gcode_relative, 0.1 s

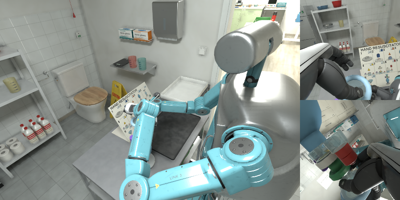R 478 -17 314, 52 83 18, -85 53 -1, 12, tips 16 29 124, 16 66 125, 6 45 63. L 481 -13 405, 8 -56 -82, -100 0 -9, 54, tips 12 -12 124, 21 -81 125, 4 -81 126. Base. Camera 147 556 936, 34 -75 -57, -93 -37 -7

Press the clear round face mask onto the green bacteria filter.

T1 G91 G1 X0.0 Y0.0 Z0.0 A0.0 B0.0 C0.0 S0.0
T2 G91 G1 X-0.4 Y-0.5 Z0.6 A0.0 B0.0 C0.0 S53.6
